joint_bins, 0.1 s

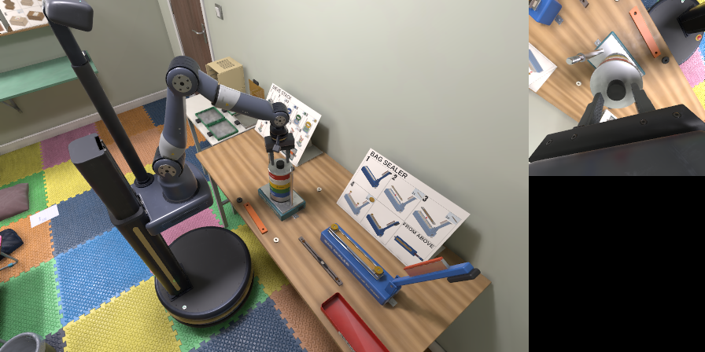R joints 28 29 88 0 64 86, 444 -208 265, 0 0 -100, -91 42 0, 52. Torso joints 535. Base. Camera -30 -898 1051, 34 60 -72, 83 -55 -6

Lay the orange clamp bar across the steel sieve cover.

132 121 132 128 131 121 120 128 128 128 128
